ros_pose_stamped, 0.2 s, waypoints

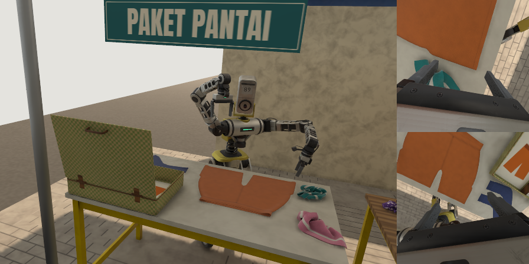R 331 -343 451, 0 0 -100, 0 -100 0, 110. L 517 138 105, -12 -26 -96, -76 64 -8, 110. Base. Camera 1753 -1113 808, -88 39 -28, 39 92 6
right_pose: {position: {x: 0.3308, y: -0.3427, z: 0.4514}, orientation: {x: 1.000, y: 0.000, z: 0.000, w: 0.000}}
right_gripper: {position: 0.1100}
left_pose: {position: {x: 0.5169, y: 0.1379, z: 0.1053}, orientation: {x: 0.412, y: -0.900, z: 0.092, w: 0.111}}
left_gripper: {position: 0.1100}
base: {forward: 0.0000, left: 0.0000, turn_left: 0.000}

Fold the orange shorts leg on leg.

right_pose: {position: {x: 0.3308, y: -0.3428, z: 0.4514}, orientation: {x: 1.000, y: 0.000, z: 0.000, w: 0.000}}
left_pose: {position: {x: 0.5030, y: 0.1430, z: 0.1018}, orientation: {x: 0.405, y: -0.899, z: 0.076, w: 0.146}}
